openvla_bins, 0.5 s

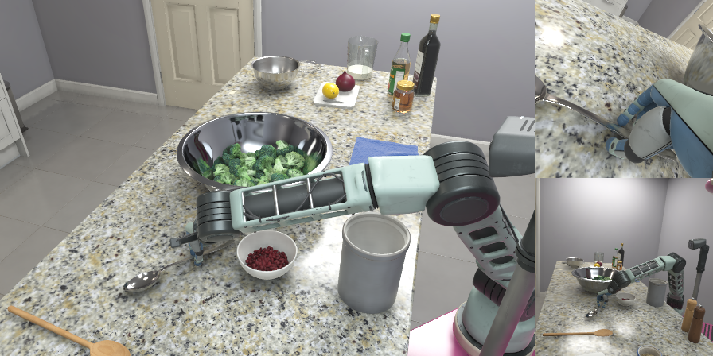R -160 173 1019, -9 84 54, -39 -53 75, 10, tips 13 23 104, 13 54 104, 5 37 60, -8 34 54, -18 33 49. Camera 732, -1 -82 -57

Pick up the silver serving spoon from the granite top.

128 127 128 128 128 128 1 128 131 128 129 125 127 128 128 125 128 129 125 128 128 126
